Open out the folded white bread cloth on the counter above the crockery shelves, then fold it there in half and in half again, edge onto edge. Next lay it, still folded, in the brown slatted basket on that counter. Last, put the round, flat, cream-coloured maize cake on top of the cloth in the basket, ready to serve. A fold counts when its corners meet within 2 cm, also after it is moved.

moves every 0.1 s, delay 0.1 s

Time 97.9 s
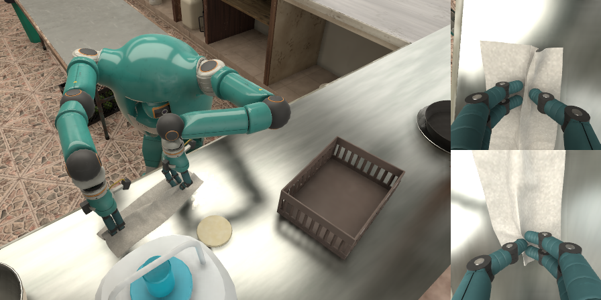C546 R427695368505600495569493428000t500493644i512506646m488506646e395649438 L466701409500600500576500435008t500513645i512488647m488488647e537650433

Lt500496500i500505500m500505500
Lt500496500i500505500m500505500
Lt500495500i500506500m500506500
L500501500t500495500i500506500m500506500
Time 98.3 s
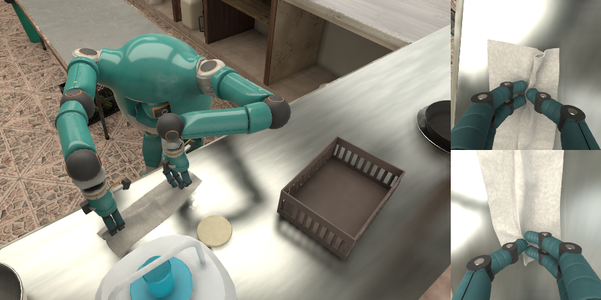C546 R427695368505600495569493428000t500493644i512506646m488506646e395649438 L466701409500600500576500435000t500509646i512493647m488494647e537650433

Lt500498499i500503499m500503499
Lt500493497i500506497m500506497
Lt500489495i500509496m500509496
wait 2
Li500509496
L500498500
L500493501
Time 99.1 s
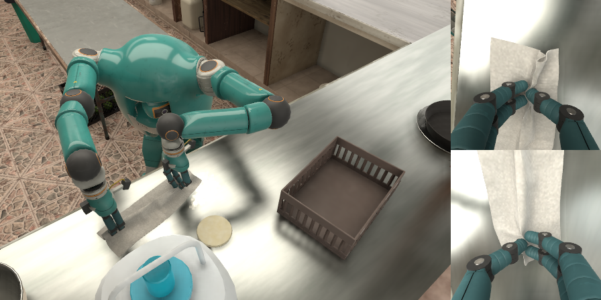C546 R427695368505600495569493428000t500493644i512506646m488506646e395649438 L466701409500600500576500435000t500509646i512495648m488496647e537649433

L499488500
L500485500e498490502
L500489500
L500495500
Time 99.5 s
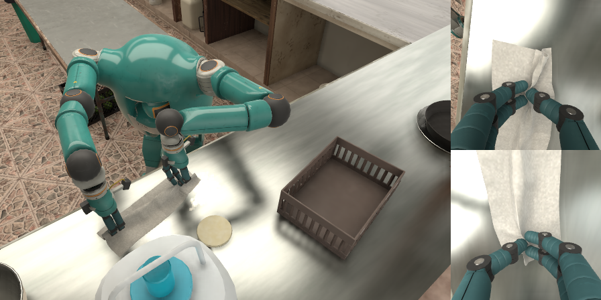C546 R427695368505600495569493428000t500493644i512506646m488506646e395649438 L466697409500600500576500435000t500508646i512495647m488496648e537647433

hold
hold
R496493505500501500500 L497493504500502500500
R492486511500502500500 L494486508500503500500
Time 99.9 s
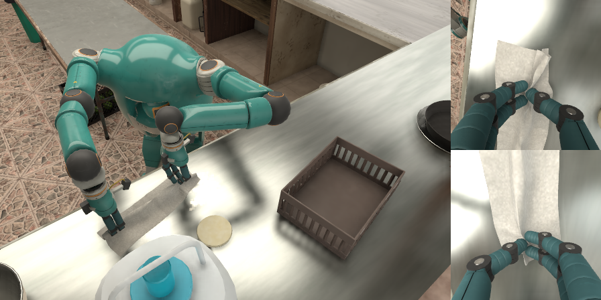C546 R427695368505600495569493428000t500493644i512506646m488506646e395649438 L466695409500600500576500435000t500508646i512495647m488496648e537646433

R488483514500502500500 L492483510500504499500
R486484518500503501500 L491483513500505499500
R483484523501504501500 L490484516500506500500
R480486526503504501500 L488486518500506500500
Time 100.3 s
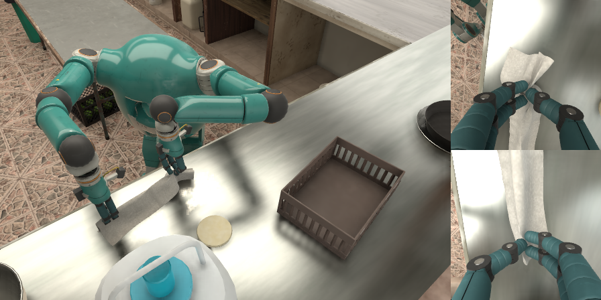C546 R423688374504600494567493426000t500493644i512506646m488506646e378645437 L463689413500600500572500431000t500508646i512495647m488496648e534643432

R479488527504504502500 L486488520500506500500
R480493527503503502500 L485492521500506500500
R480497528502503501500e464495508 L485497522501505500500
R478499530502502501500 L483500523501504500500
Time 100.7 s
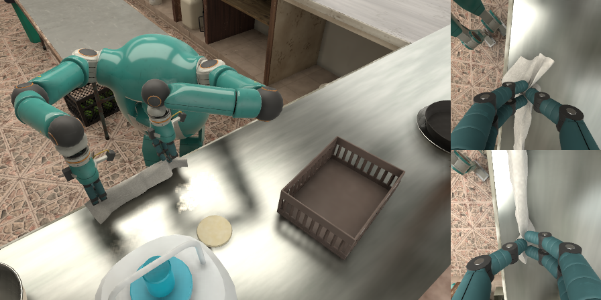C546 R414683385501600498562498422000t500493644i512506646m488506646e362643438 L457684422500600500565500424000t500508646i512495647m488496648e530640430

R478500530502502501500 L482501524500504500500
R478502529 L482501524500504500500
R479503528501501500500 L482502524
R481508527 L482508524
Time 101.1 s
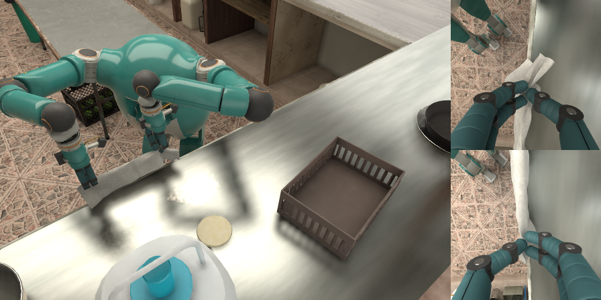C546 R404683398500600499560499420000t500493644i512506646m488506646e346642443 L449684432500600500560500420000t500508646i512495647m488496647e523639427

R483514524 L483515522500501501500
R490522513 L490523513
R499527501501500500500 L499528501501500500500
R509524488 L509524487
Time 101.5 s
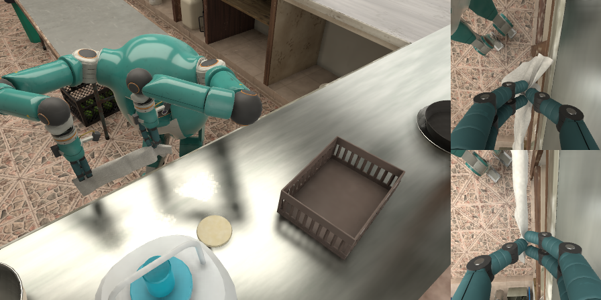C546 R397689408500600499560499420000t500493644i512506646m488506646e335645448 L442690441500600500559500419000t500508646i512495647m488496647e516640424

R517518478 L516517478
R520510473 L521510474
R521505471e531500486 L522505472e526502510
R522502471e534497487 L522502470e524501511
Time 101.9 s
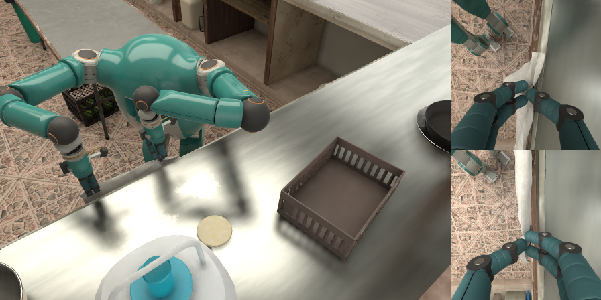C546 R403698400500600501559501420000t500493644i512506646m488506646e343650443 L448698433500600501559501419000t500508646i512495647m488496648e523646425

R522501471 L522501470
R521501471 L522501471
R521502471 L521501472
R521501471 L521501472
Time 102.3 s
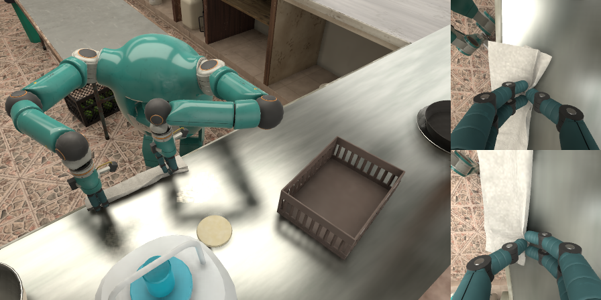C546 R413698387500600501560501420000t500493644i512506646m488506646e358650438 L458699420500600501559501419000t500508646i512495647m488496648e532647430

R520500472 L520500473
R513500482 L513500483
R504500494 L504500494
hold
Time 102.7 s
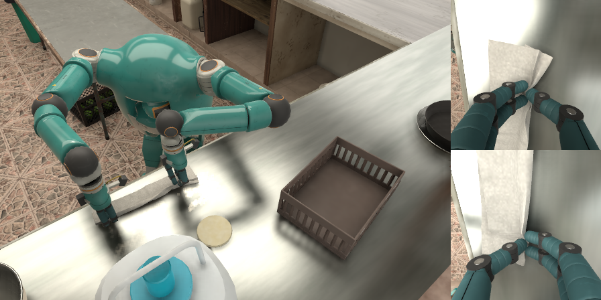C546 R421699376500600501560501420000t500493644i512506646m488506646e376650436 L466699410500600501559501420000t500508646i512495647m488496648e537648433

hold
hold
R497487504500496500500 L497487505499496500500
R493474509500492500500 L493474510499492500500
